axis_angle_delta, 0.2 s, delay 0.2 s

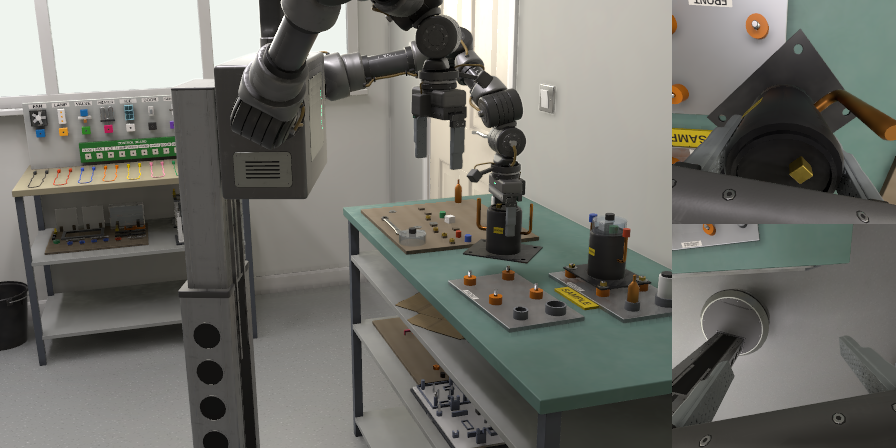R 391 -300 391, 0 0 -100, 50 -87 0, 110. L 559 153 130, 0 0 -100, -21 98 0, 82. Base. Camera 360 -1677 666, -11 95 -28, 99 10 -3

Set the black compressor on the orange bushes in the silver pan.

right position: -0.1 0.0 0.1; rotation: 0.39 -0.92 -0.05 0.1
left position: -0.6 -5.0 0.6; rotation: -0.01 0.00 -1.00 18.0; gripper: 5.3
base: 0.0 0.0 0.0
